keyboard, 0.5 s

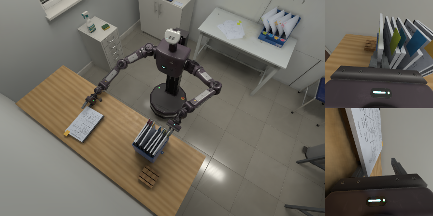R -684 1428 695, -48 17 -86, -9 -99 -15, 73. L 77 1224 374, -54 38 -75, -82 -3 57, 9. Base. Camera 2256, 3 89 45, 100 -3 0

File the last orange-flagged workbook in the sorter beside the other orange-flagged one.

L> a1 s1 x9
